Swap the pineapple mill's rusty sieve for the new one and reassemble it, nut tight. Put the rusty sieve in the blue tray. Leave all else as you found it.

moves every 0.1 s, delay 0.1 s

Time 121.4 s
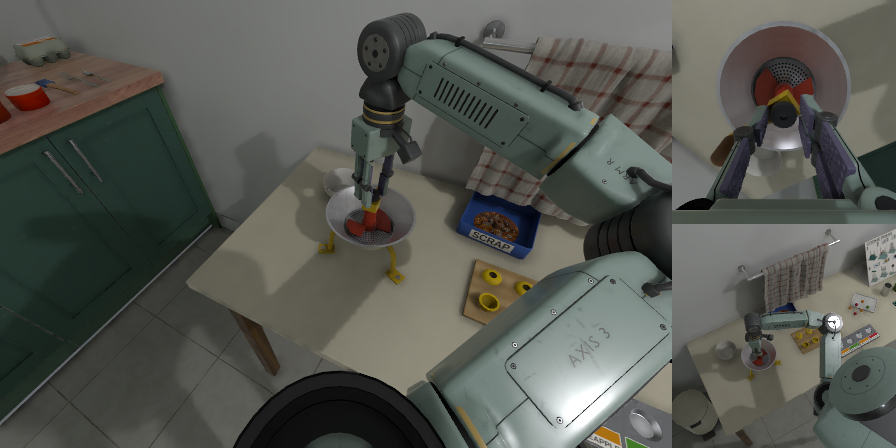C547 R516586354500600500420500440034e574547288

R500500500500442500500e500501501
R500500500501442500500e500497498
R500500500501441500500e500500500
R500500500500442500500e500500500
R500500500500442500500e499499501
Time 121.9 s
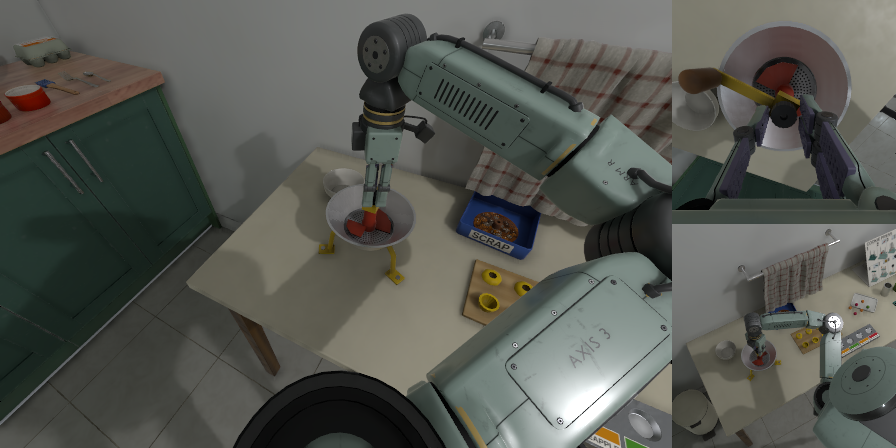C547 R516587354500600500510500401034e574547287

R500500500500441499500e500503502
R500500500500442500500e500500500
R500500500500442500500e500501500
R501500500500442500500e500495497
R500500500500441500500e501502500
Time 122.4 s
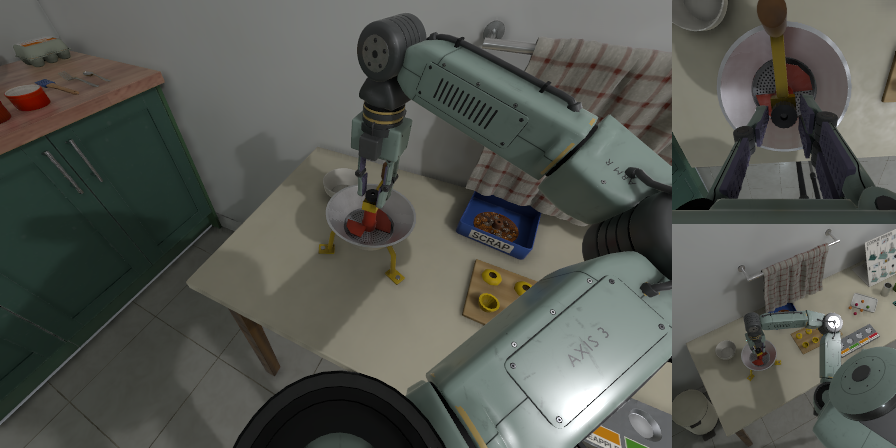C547 R516586354500600500591500459034e574547288

R500500500500442500500e502512504
R499500500500441500500e501510504
R500500500500455500485e500498499
R500501500500476500500
hold
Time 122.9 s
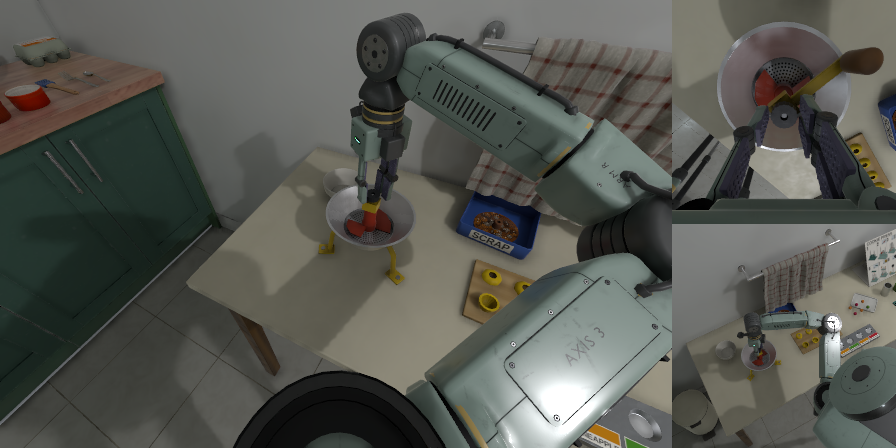C547 R516587354500600500588500547033e574549289

hold
R500500500500513500500e499493497
R500500500500535500500
R500500500500551500500e497481492
R500500500500557500500
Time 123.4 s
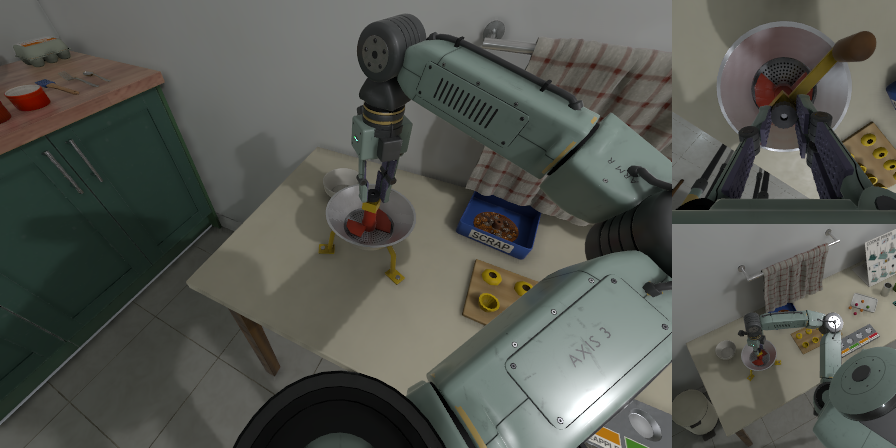C547 R516587354500600500598500519027e574546287

R500500500500558500500e495477491
R500500500500557500504e498488495
R500500500500558500500
R500500500500557500500e500502501
R500500500500557500500
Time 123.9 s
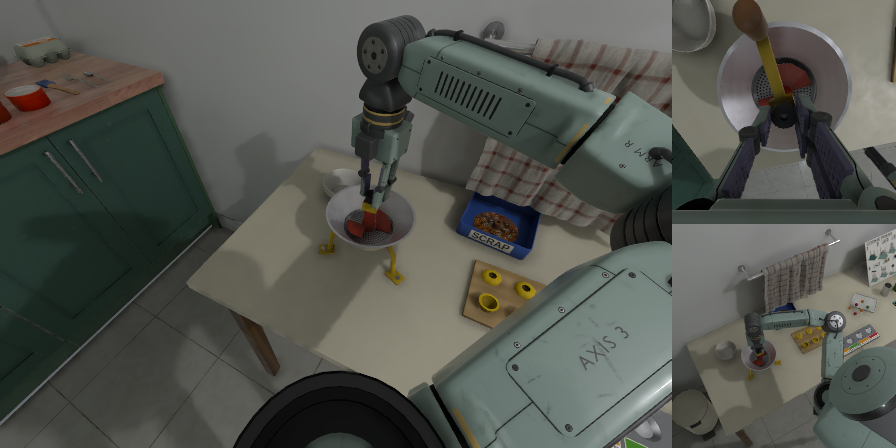C547 R516587354500600500567500426026e572538284

R500500500500559500500e501503501
R500500500500558500500
R500500500500557500500e500502501
R500500500500558500500
R500500500500558500500e501502500
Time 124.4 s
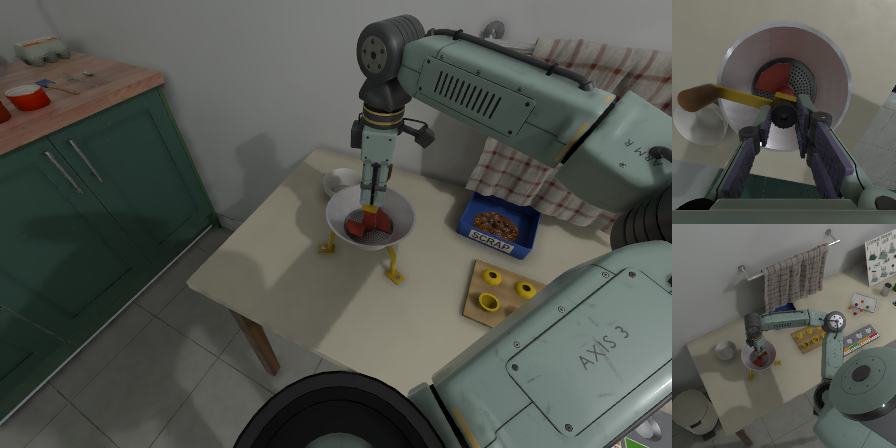C547 R516587354500600500471500404026e572538284

R500500500500559500500e501500500
R500500500500557500500e502505502
R500500500500558500500
R500500500500559500500e501503500
R500500500500559500500
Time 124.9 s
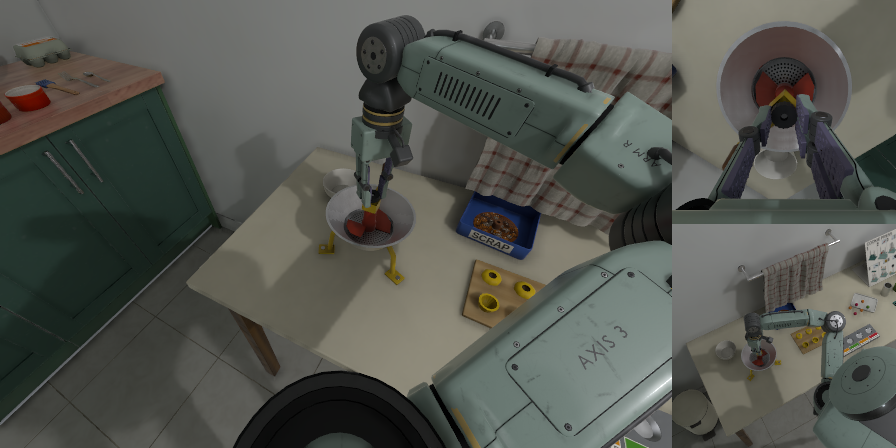C547 R516587354500600500403500477026e572538284

R500500500500558500500e501503501
R500500500500557500500
R500500500500558500500e501503501
R500500500500558500500
R500499500500557500500e501502500
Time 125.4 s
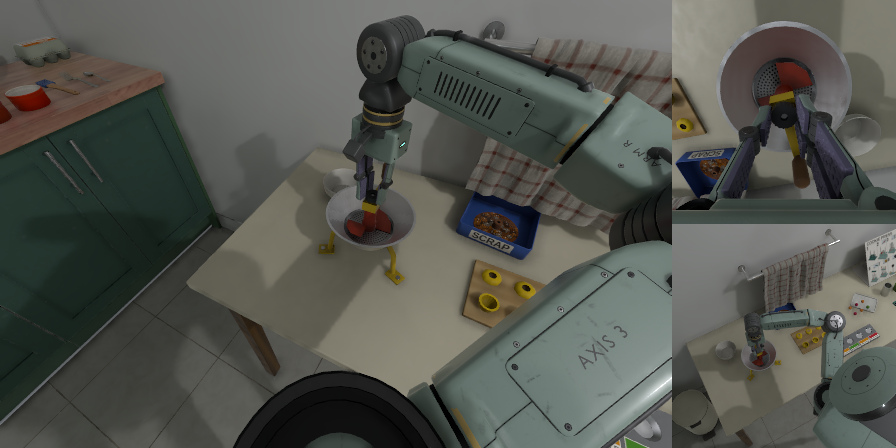C547 R516587354500600500431500572026e572538284

R500499500501558500500
R500499500500559500500e501503501
R500499500500559500500
R500499500500558500500
R500499500501544500500
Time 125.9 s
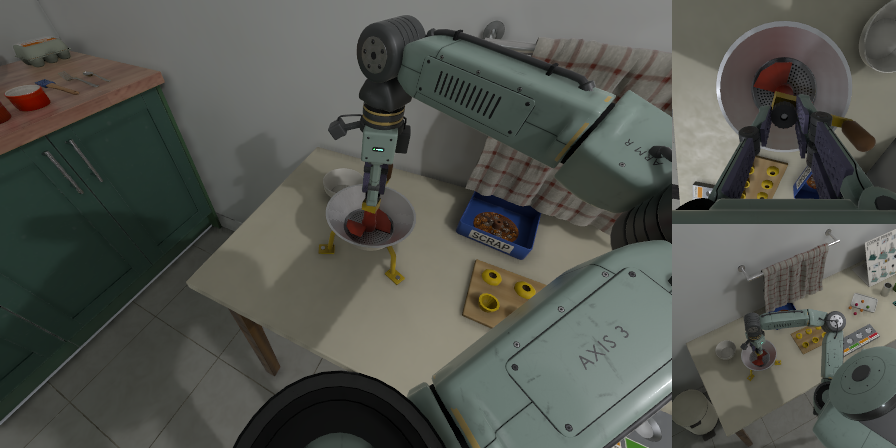C547 R516587354500600500527500596026e572538284

R500499500500523500500
hold
hold
R500499500500500500510
R500499500500500500508
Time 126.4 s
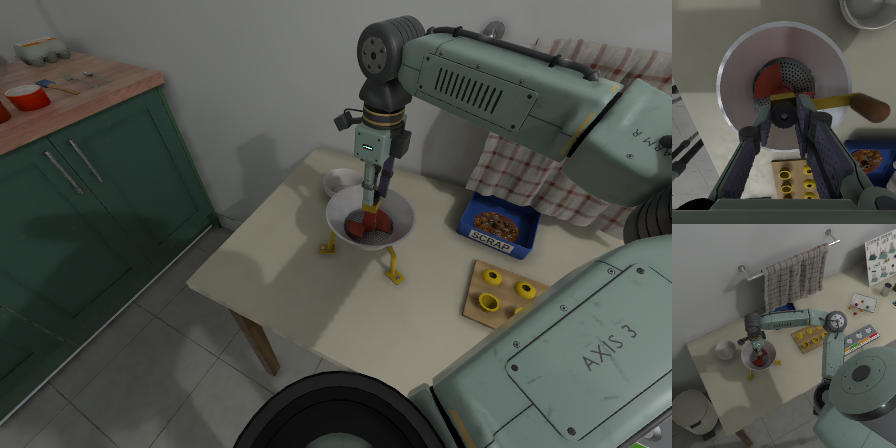C547 R516587354500600500555500584026e571534282

hold
hold
R500501500500496500500
R500500500500477500500
R500500500500456500500e505516506
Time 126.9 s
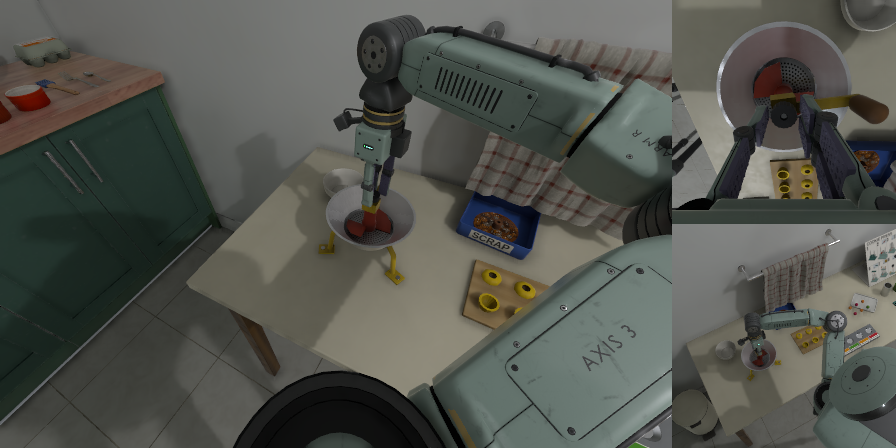C547 R516587354500600500550500586035e571534283

R500500500500445500500
R500500500500442500500e504519508
R500501500500442500500
R500501500500441500500
R500500500501442500500e501509504
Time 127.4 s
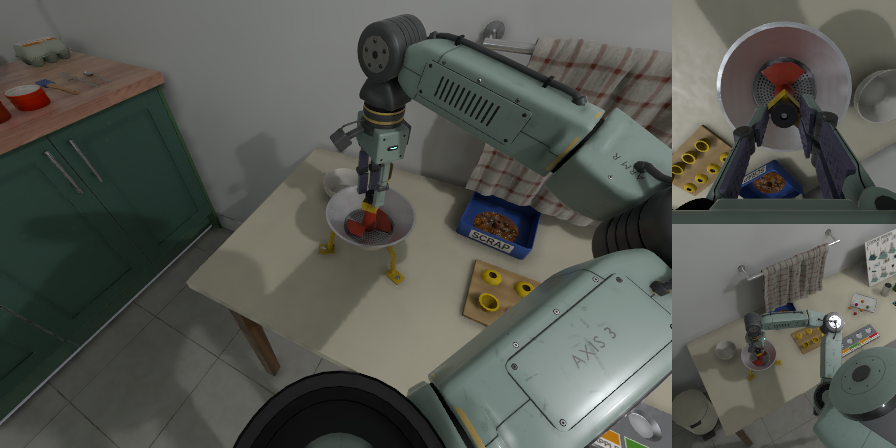C547 R516587354500600500456500590035e573544286

R500500500500442500500e500501501
R500499500500442499500e499495499
R499500501500442500500e499499501
R500500500500441500500e500502501
R500500500500442500500e500500500
